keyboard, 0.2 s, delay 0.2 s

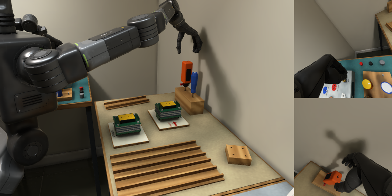R 197 250 1092, 2 100 -2, 96 -1 27, 66, tips 15 6 124, 21 87 126, 4 87 126, -13 88 122, -28 89 109. L -498 327 1232, 1 100 0, -67 0 -74, 0, tips 14 -41 125, 21 -51 126, 4 -52 125, -13 -51 122, -27 -53 109. Base. Camera 529, 0 42 91, 100 0 0

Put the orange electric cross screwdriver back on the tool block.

esc
